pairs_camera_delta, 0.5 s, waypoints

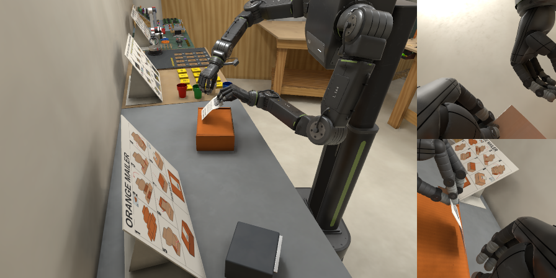R 2 -208 1197, -11 91 41, -56 28 -78, 10, tips 13 28 104, 18 50 105, 3 50 105, -10 51 102, -23 53 92. L 46 -165 1114, -88 38 28, 47 73 49, 0, tips 14 -35 103, 18 -43 106, 5 -42 104, -10 -37 101, -23 -40 92. Base. Camera 1463, -1 -82 -57

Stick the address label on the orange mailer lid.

R: position x=-3 y=+2 z=-2 rotation rx=+0.0 ry=-0.1 rz=+0.2 grip=+1 thumb thumb_x=+0 thumb_y=+0 thumb_z=+0 index index_x=+0 index_y=+0 index_z=+0 middle middle_x=+0 middle_y=+0 middle_z=+0 ring ring_x=+0 ring_y=+0 ring_z=+0 little little_x=+0 little_y=+0 little_z=+0 | L: position x=+16 y=+30 z=+20 rotation rx=+0.0 ry=+0.0 rz=-0.1 grip=+1 thumb thumb_x=+2 thumb_y=-15 thumb_z=-7 index index_x=-1 index_y=+10 index_z=-5 middle middle_x=-1 middle_y=+7 middle_z=-4 little little_x=+0 little_y=-1 little_z=+0 | base forward=+0 left=+0 turn_left=+0.0
